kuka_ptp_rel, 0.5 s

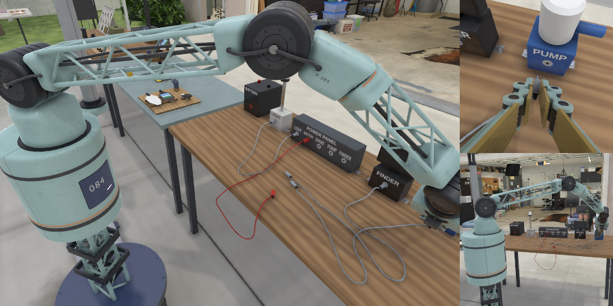R joints -4 74 55 -128 -43 85, 1145 257 74, 26 55 -79, 89 -46 -3, 11. Torso joints 248. Base. Camera 775 -515 742, -28 77 -57, 94 35 0

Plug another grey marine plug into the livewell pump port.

PTP_REL {A1 -0.92, A2 0.39, A3 -0.25, A4 0.77, A5 3.79, A6 4.10}
GRIP(0.4)
